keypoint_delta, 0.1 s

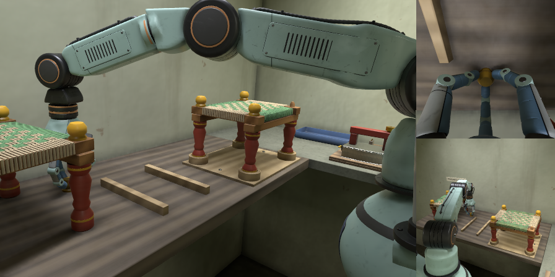R -315 295 689, 0 100 0, -93 0 -36, 27, tips 0 -21 146, 19 11 146, -18 11 146. Base. Camera 322, 1 25 97, 100 -5 0

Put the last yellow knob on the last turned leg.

R500499500486500495514500505t500508497i490495496m510495496
